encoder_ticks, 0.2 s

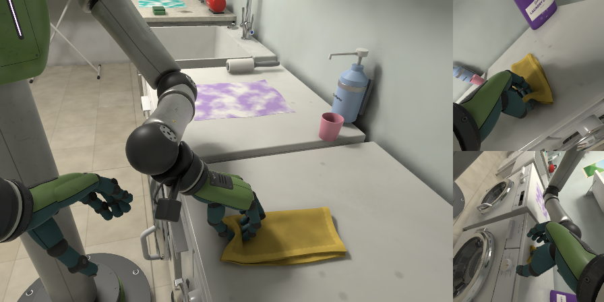R joints 71 34 -82 87 118 -61 -103, 522 -15 954, 27 38 -89, -70 71 9, 73, tips 15 3 124, 21 91 125, 4 90 125, -13 91 122, -27 93 108. L joints 38 18 -48 89 -7 -105 87, 598 185 865, 9 11 -99, -60 -79 -14, 11, tips 16 -38 121, 21 -63 124, 4 -65 124, -13 -64 122, -28 -67 110. Camera 829 -104 1300, -56 60 -57, 71 70 5
2859,2431,1120,3038,3396,1352,872,73,15,3,124,21,91,125,4,90,125,-13,91,122,-27,93,108,2484,2247,1503,3058,1967,855,3035,11,16,-38,121,21,-63,124,4,-65,124,-13,-64,122,-28,-67,110

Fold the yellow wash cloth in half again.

2859,2430,1120,3036,3396,1352,872,73,15,2,124,21,91,125,4,91,125,-13,91,122,-27,93,108,2484,2249,1505,3052,1971,863,3034,5,16,-41,120,21,-59,124,4,-64,123,-13,-63,122,-28,-64,110
